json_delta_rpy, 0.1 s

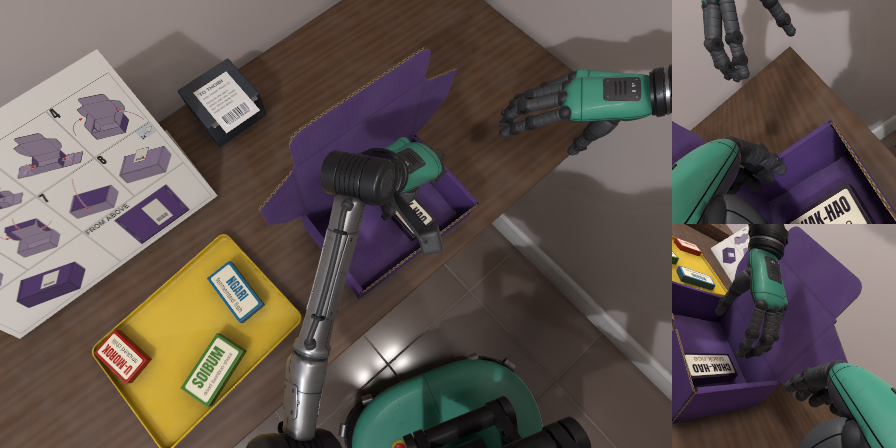R 559 -206 922, 14 23 -96, 49 83 27, 96, tips 15 -13 123, 21 106 124, 4 107 126, -12 107 122, -28 102 104. L 561 0 873, 1 0 -100, -35 94 -1, 86, tips 15 4 124, 21 -97 126, 4 -98 125, -12 -97 122, -28 -98 106. Base. Camera 375 174 1449, 30 -7 -95, -34 -94 -3

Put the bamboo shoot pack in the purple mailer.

{"left": {"position": {"x": -5.6, "y": 15.6, "z": 0.8}, "rotation": {"roll": 0.0, "pitch": 0.1, "yaw": 3.8}}}
